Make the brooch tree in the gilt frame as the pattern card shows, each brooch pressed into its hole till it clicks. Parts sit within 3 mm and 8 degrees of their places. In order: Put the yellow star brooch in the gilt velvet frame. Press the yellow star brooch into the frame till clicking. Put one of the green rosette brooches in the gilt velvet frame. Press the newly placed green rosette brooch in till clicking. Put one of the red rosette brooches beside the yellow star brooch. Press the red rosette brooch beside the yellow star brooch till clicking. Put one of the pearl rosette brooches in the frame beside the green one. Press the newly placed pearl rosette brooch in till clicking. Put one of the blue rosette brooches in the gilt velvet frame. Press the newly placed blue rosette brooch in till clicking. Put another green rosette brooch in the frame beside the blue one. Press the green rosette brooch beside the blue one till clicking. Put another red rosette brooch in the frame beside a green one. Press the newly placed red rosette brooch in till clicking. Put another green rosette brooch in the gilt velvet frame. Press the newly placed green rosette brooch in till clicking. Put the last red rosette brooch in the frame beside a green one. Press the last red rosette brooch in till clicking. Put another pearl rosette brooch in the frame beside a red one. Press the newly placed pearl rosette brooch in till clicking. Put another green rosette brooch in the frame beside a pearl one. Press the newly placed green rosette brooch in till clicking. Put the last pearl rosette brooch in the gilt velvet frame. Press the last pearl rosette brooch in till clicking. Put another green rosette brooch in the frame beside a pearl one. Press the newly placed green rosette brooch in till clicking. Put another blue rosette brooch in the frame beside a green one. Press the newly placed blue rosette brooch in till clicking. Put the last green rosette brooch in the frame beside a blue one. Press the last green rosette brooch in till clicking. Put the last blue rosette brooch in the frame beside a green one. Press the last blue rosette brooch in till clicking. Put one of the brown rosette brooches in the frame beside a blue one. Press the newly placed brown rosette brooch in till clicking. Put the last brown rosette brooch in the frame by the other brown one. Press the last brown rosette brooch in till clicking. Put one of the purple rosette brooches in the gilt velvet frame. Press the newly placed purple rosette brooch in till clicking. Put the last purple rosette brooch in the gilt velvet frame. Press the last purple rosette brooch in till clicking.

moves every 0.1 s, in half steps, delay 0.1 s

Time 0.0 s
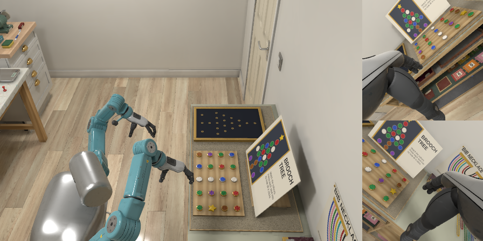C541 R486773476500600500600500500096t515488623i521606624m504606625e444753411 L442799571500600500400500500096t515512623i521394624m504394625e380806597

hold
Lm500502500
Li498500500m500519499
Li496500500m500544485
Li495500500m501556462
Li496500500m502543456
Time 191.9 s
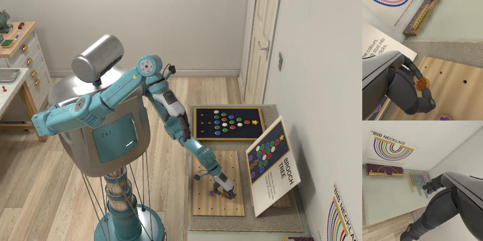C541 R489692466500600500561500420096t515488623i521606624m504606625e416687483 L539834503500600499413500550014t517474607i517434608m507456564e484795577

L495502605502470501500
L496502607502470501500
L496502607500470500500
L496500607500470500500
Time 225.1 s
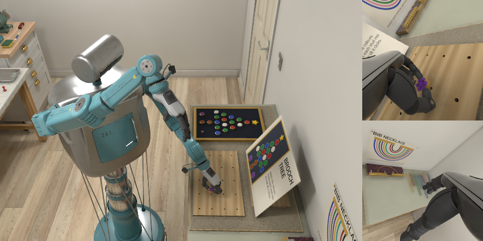C541 R489692466500600500561500420096t515488623i521606624m504606625e416687483 L526837511500600500420500560014t517474607i517434608m507456566e482796594

L496490580500464500500
L496496597500462500500e463500559
L496500601500462500500e462496563
L496500601502462501500
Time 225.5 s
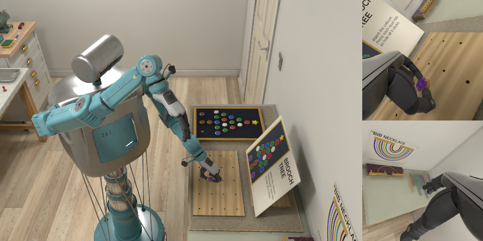C541 R489692466500600500561500420096t515488623i521606624m504606625e416687483 L526834527500600499408500539014t517474607i517434608m507456563e475797604

L496500601502460501500
L494500602503460499500
L494502602503462499500
L496502601502462501500
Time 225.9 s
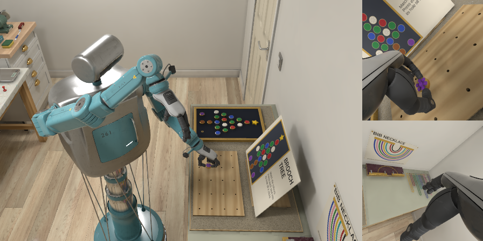C541 R489693466500600500561500420096t515488623i521606624m504606625e416687483 L525834549500600500401500511014t517474607i517434608m507456563e465795616

L496502601500460500500e453484540
L496500601500460500500e454482538
L496500601502462501500e454480532
L494502600502462501500e454482526
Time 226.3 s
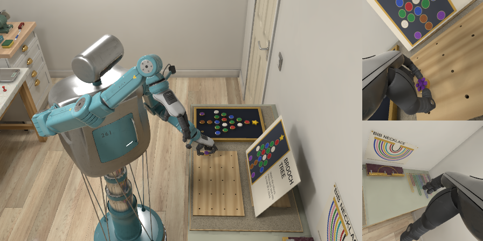C541 R489693466500600500561500420096t515488623i521606624m504606625e416687483 L524834571500600499402500482014t517474607i517434608m507456563e454792625

L494500600503460499500e456482522
L496500603503460499500e471476532
L496500603500460500500e481470540
L496502601500462500500e478474530
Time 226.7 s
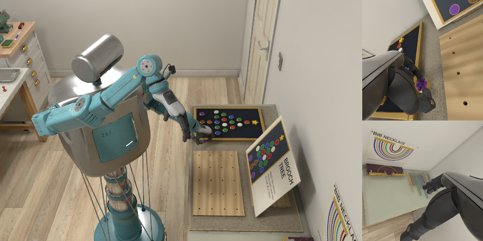C541 R489692465500600500561500420096t515488623i521606624m504606625e416687482 L522834593500600500411500454014t517474607i517434608m507456563e445787631

L497502599502462501500e483474528
L497502595502462501500e493472529
L498504574500464500500e494486515
L496508552500468500500e495502496
